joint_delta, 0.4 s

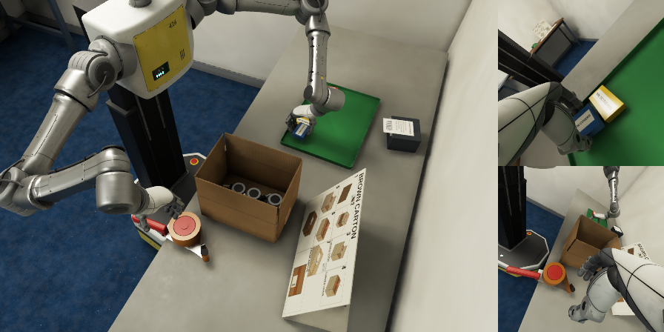R joints 16 72 7 121 106 -98 -41, 462 -423 1083, -2 -17 -98, 11 98 -17, 60, tips 12 13 134, 25 89 135, 6 89 136, -11 89 131. L joints 64 57 -87 99 108 -80 -132, 506 285 824, 7 -10 -99, 100 3 7, 46, tips 13 -19 134, 25 -81 135, 7 -81 135, -11 -80 132. Torso joints 782. Base. Camera 964 -682 1992, -36 48 -80, 81 59 -1

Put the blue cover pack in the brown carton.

R502501500499501499500500t500500500i500500500m500500500r500500500 L584525527574572449559485t501488498i499507499m500504499r500502500 T498 B500500500
